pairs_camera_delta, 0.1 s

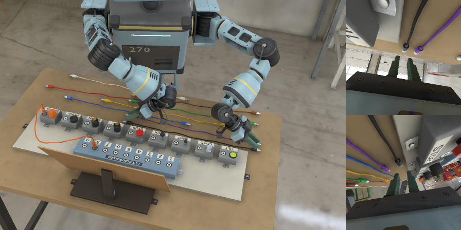R -185 2 1659, -80 35 49, -25 55 -80, 21. L 344 117 1582, 72 60 34, 26 -69 68, 21. Base. Camera 1234, 4 -71 -71

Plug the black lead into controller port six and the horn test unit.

R: position x=-1 y=+9 z=+11 rotation rx=-6.1 ry=-1.8 rz=+0.0 | L: position x=-4 y=+11 z=+10 rotation rx=+0.0 ry=+0.0 rz=+0.1 | base forward=+0 left=+0 turn_left=+0.0
